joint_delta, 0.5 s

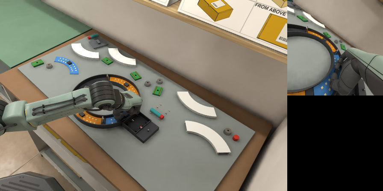R joints 67 17 89 24 -77 -37, 392 -492 779, 2 2 -100, 87 -49 0, 7, tips 23 37 129, 24 73 131, 8 54 76, -14 52 68. Torso joints 614. Base. Camera -176 -660 1510, 68 12 -72, 22 -97 5

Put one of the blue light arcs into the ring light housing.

R500500500501499500503t500498500i500502500m500500500r500500500 B500500500
